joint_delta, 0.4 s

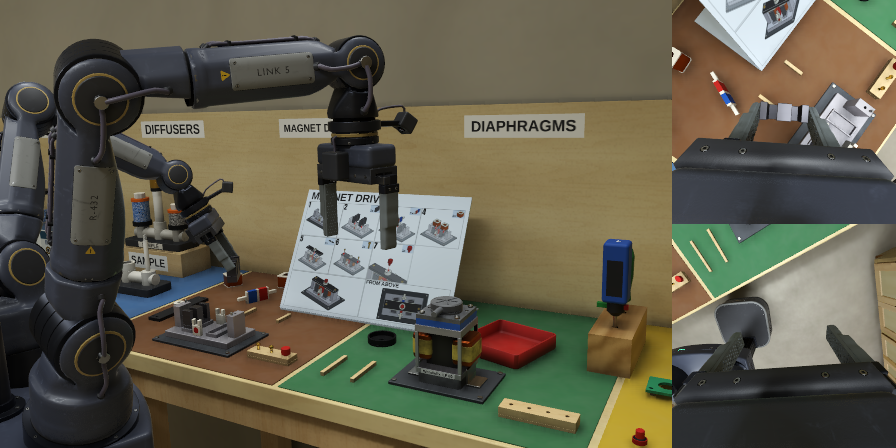R joints -4 3 -20 78 -18 93 -19, 375 -416 310, 0 0 -100, 0 -100 0, 110. L joints 18 18 21 107 -15 33 -30, 506 187 138, 39 -30 -87, -61 -79 0, 60. Torso joints 509. Base. Camera -184 -1082 499, 60 77 -20, 78 -62 -4

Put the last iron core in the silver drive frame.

R500500500501500499500500 L555495637569549541316490 B500500500
